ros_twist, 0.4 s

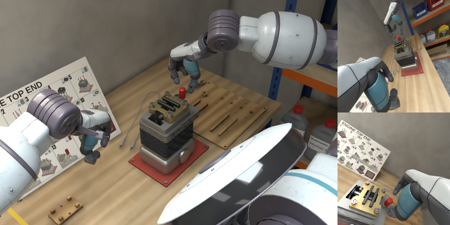R 634 -385 1084, 2 0 -100, 100 -4 2, 22, tips 21 28 153, 23 88 154, 9 54 93. L 617 -43 1047, 1 0 -100, -49 87 0, 12, tips 24 -35 134, 26 -81 136, 9 -54 93. Base. Camera -30 322 1786, 55 -53 -65, -70 -71 -1

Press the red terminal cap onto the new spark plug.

right_twist: {linear: {x: -0.031, y: -0.153, z: 0.114}, angular: {x: 0.00, y: 0.00, z: 0.00}}
right_gripper: {position: 0.023}
right_thumb: {thumb_x: 0.000, thumb_y: 0.000, thumb_z: 0.000}
right_index: {index_x: 0.000, index_y: 0.000, index_z: 0.000}
right_middle: {middle_x: 0.000, middle_y: 0.000, middle_z: 0.000}
left_twist: {linear: {x: 0.000, y: 0.000, z: 0.000}, angular: {x: 0.00, y: 0.00, z: 0.00}}
left_gripper: {position: 0.012}
left_thumb: {thumb_x: 0.000, thumb_y: 0.000, thumb_z: 0.000}
left_index: {index_x: 0.000, index_y: 0.000, index_z: 0.000}
left_middle: {middle_x: 0.000, middle_y: 0.000, middle_z: 0.000}
cmd_vel: {linear: {x: 0.000, y: 0.000}, angular: {z: 0.000}}
